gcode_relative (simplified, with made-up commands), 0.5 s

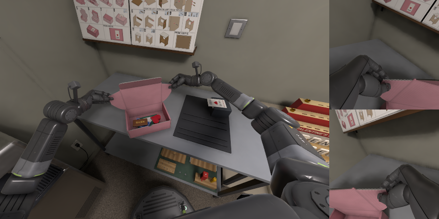R 632 -168 995, 5 84 -55, 100 -6 0, 2, tips 15 36 124, 21 52 125, 4 54 125, -12 57 122, -28 58 109. L 588 171 996, 36 -75 -55, -90 -43 0, 2, tips 15 -37 125, 21 -54 126, 4 -55 127, -13 -56 122, -28 -58 109. Base. Head -12 44. Camera 93 -17 1381, 67 -15 -73, -21 -98 1

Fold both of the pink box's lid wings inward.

T1 G91 G1 X-20.4 Y-0.9 Z-1.3 A-0.1 B0.3 C-12.6 S0.0
T1 M100 (thumb) 3.1 24.9 -12.5
T1 M100 (index) -1.9 -14.6 -7.0
T1 M100 (middle) -0.1 -4.5 -3.4
T1 M100 (ring) 0.4 -5.9 -1.0
T1 M100 (little) -0.2 -7.6 0.1
T2 G91 G1 X-22.7 Y-8.1 Z-0.1 A0.2 B0.0 C9.6 S0.2
T2 M100 (thumb) 3.9 -25.5 -14.0
T2 M100 (index) -1.0 10.7 -6.4
T2 M100 (middle) -0.1 4.8 -4.9
T2 M100 (ring) 0.4 6.4 -1.1
T2 M100 (little) -0.3 5.0 0.0
